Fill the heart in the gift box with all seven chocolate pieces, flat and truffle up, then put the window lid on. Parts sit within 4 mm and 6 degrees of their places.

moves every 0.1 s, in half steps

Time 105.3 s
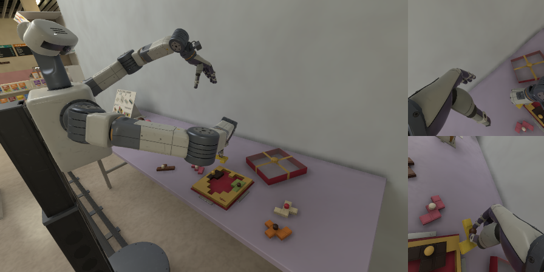C526 R506634470500600500471500596005t515532624i516559626m507545563r490542556l478542551e489567374 L496544488500600500422500437096t515512623i521394624m504394625r487393622l472396602e404512512

R524500428500418500500
R523500426500416500500
R523500423499414502500e502498528
R524500421499414502500e504492535
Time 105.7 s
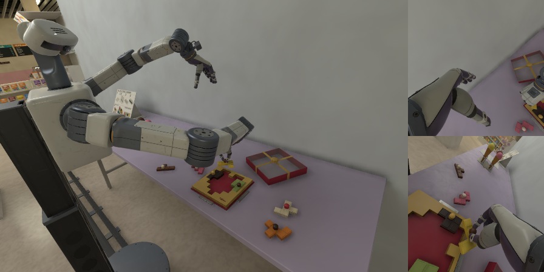C526 R511634456500600501425500566005t515532624i516559626m507545563r490542556l478542551e488568376 L496544488500600500422500437096t515512623i521394624m504394625r487393622l472396602e404512512

R525500424499416502500e506490542
R523504426498418499500e506492539
R523504433498424499500e504486535
R519508443498436499500e504488529
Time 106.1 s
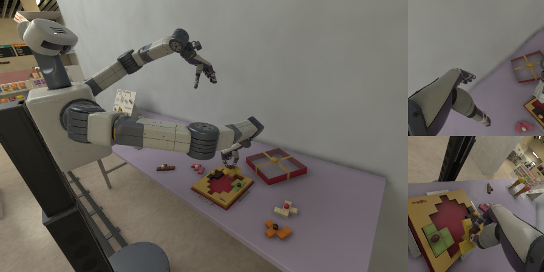C526 R515634442500600501402499520005t515532624i516559626m507545563r490542556l478542551e489566382 L496544489500600500422500437096t515512623i521394624m504394625r487393622l472396602e404512512

R515510458497452500500
R508512475496470499500
R506510487497484497500
R501506496498494499500
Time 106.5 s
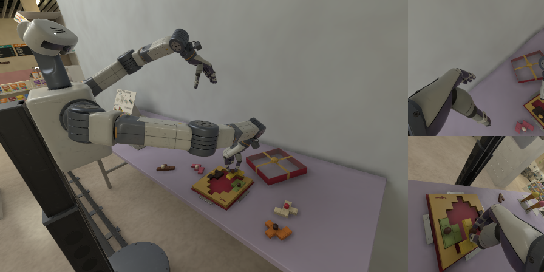C526 R517636438500600500400500502005t515532624i516559626m507545563r490542556l478542551e489566386 L496544489500600500422500437096t515512623i521394624m504394625r487393622l472396602e404512512

hold
hold
hold
R500508500500498500500
R500518500
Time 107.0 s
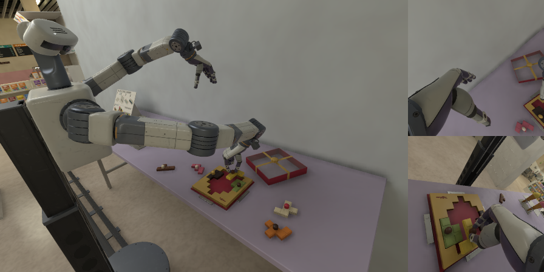C526 R517638437500600500400500501005t515532624i516559626m507545563r490542556l478542551e489566386 L496544488500600500422500437096t515512623i521394624m504394625r487393622l472396602e404512512

R500526500500498500500
R500526500
R500522500
R500520500
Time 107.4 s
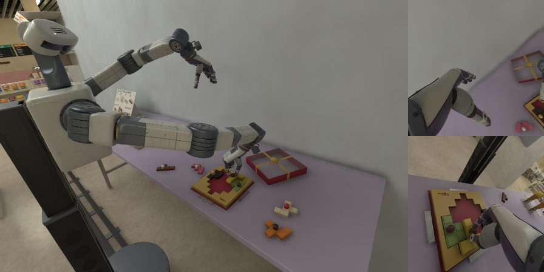C526 R517642437500600500400500500005t515532624i516559626m507545563r490542556l478542551e489569388 L496544488500600500422500437096t515512623i521394624m504394625r487393622l472396602e404512512

R500516500
R500516500
R500512500
R500510500
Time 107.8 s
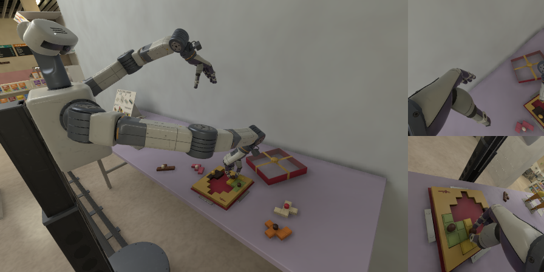C526 R517645437500600500400500500005t515532624i516559626m507545563r490542556l478542551e488570389 L496544488500600500422500437096t515512623i521394624m504394625r487393622l472396602e404512512

hold
hold
hold
Rt501510497i502490497
Rt500503499i500497499
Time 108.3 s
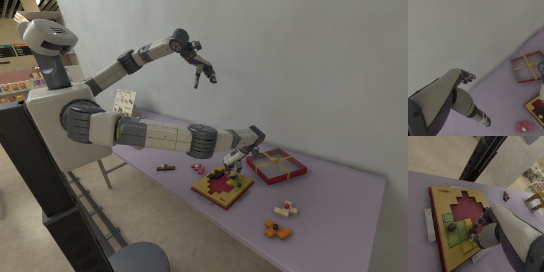C526 R517646437500600500400500500005t515532624i516559626m507545563r490542556l478542551e488570389 L496544488500600500422500437096t515512623i521394624m504394625r487393622l472396602e404512512

Rt500499500i500501500
Rt500497500i499503500
hold
hold
Rt500497500i499505500m500500502r500499502l500499501
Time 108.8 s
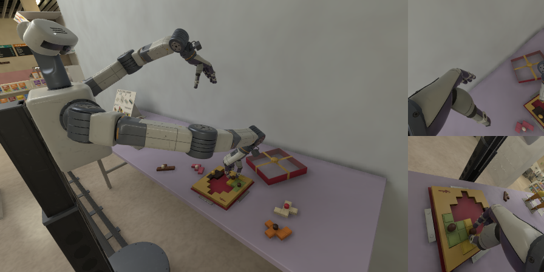C526 R517645437500600500400500500010t515529624i515562626m507545563r490542556l478542551e488570389 L496544488500600500422500437096t515512623i521394624m504394625r487393622l472396602e404512512

R500492500t500498500i500504500m500499505r500499504l500499504
R500480500m500497506l500499503
R495462503500508500500m499499506r500499506l501499505
R485452511500518500500
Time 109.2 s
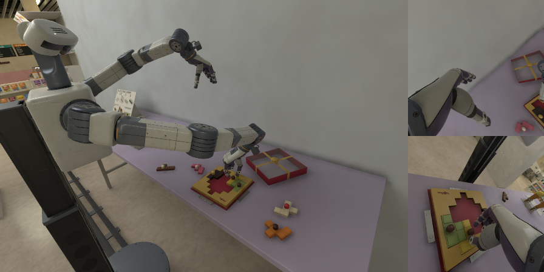C526 R517642438500600500400500502012t515527624i515566626m507543569r490541560l478540555e488569387 L496544489500600500422500437096t515512623i521394624m504394625r487393622l472396602e404512512

R467460524500544500500m500501504r500499505l500500503e505480441
R448474537500568500500m500501503r500500502l500500502
R436488545500586500500m500500502r500500502
R430494549502590501500m500500502
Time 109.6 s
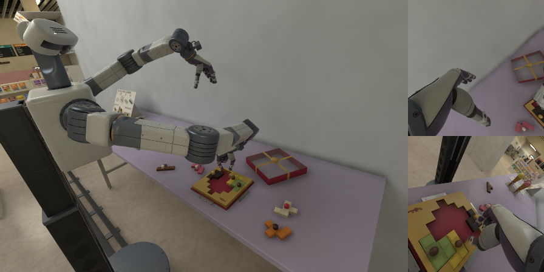C526 R508636444501600499408501539013t515527624i515566626m506544573r490540565l478540558e489567374 L496544488500600500422500437096t515512623i521394624m504394625r487393622l472396602e404512512

R429500550502592501500r500500501l501500501e486496417
R432500550502592501500e488488433
R433502548500588500500
R439500545501582498500l500499501
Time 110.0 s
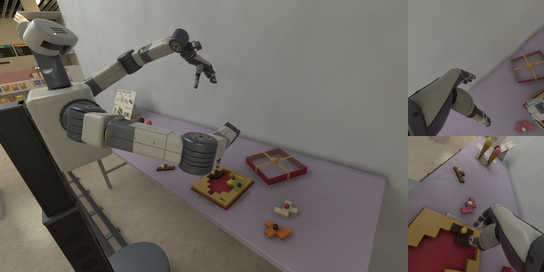C526 R495636453500600499446501584013t515527624i515566626m507543574r490540566l479540559e487565361 L496544488500600500422500437096t515512623i521394624m504394625r487393622l472396602e404512512

R444500542503574500500
R451500537503566500500
R450502534502562501500e497510500
R449502536502564501500e491540505
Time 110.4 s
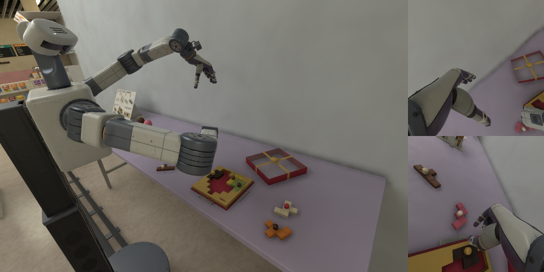C526 R485636460500600499488501599013t515527624i515566626m507543574r490540566l478539560e486564359 L496544488500600500422500437096t515512623i521394624m504394625r487393622l472396602e404512512

R448504537502566501500e480576512
R451508537501568498500e475590523
R458518535501564498500
R466524529501554498500
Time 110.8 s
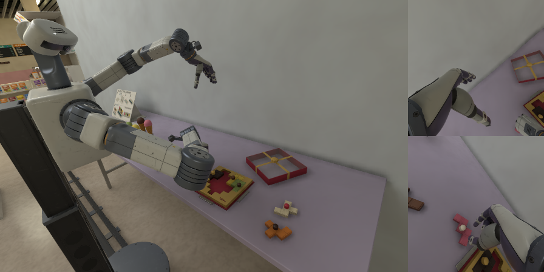C526 R475638467500600500531500595013t515527624i515566626m507543574r490540566l478539560e482578363 L496544488500600500422500437096t515512623i521394624m504394625r487393622l472396602e404512512

R479526519500534500500
R489522509500518500500
R497514503
hold
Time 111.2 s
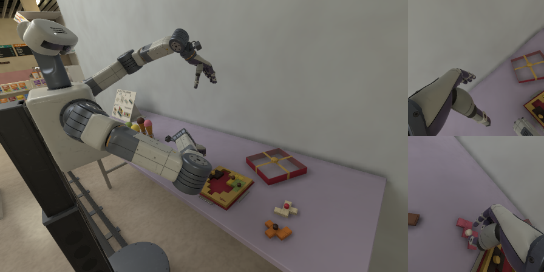C526 R472642470499600500546500589013t515527624i515566626m507543574r490540566l478539560e480585367 L496544489500600500422500437096t515512623i521394624m504394625r487393622l472396602e404512512

hold
hold
R500508500
R500516500
R500524500
